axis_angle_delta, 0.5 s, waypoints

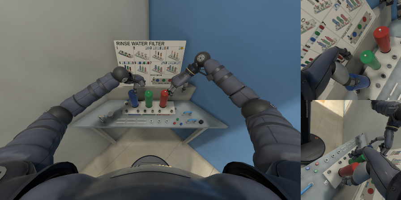R 520 -165 250, -1 0 -100, -36 93 0, 70, tips 15 4 125, 23 89 126, 7 89 126, -10 41 66, -21 39 60. L 567 72 232, 0 0 -100, -88 48 0, 70, tips 15 -4 124, 24 -89 125, 6 -89 125, -10 -40 66, -22 -39 60. Base. Head 0 55. Camera 123 0 737, 57 0 -82, 0 -100 0

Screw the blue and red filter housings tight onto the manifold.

right position: 4.5 6.3 -1.8; rotation: 0.01 -0.02 1.00 18.7; gripper: 7.0; thumb: 0.0 0.0 0.0; index: 0.0 0.0 0.0; middle: 0.0 0.0 0.0; ring: 0.0 0.0 0.0; little: 0.0 0.0 0.0
left position: 0.0 3.0 0.5; rotation: 0.00 0.00 1.00 33.1; gripper: 7.0; thumb: 0.0 0.0 0.0; index: 0.0 0.0 0.0; middle: 0.0 0.1 0.0; ring: 0.0 0.0 0.0; little: 0.0 0.0 0.0
base: 0.0 0.0 0.0
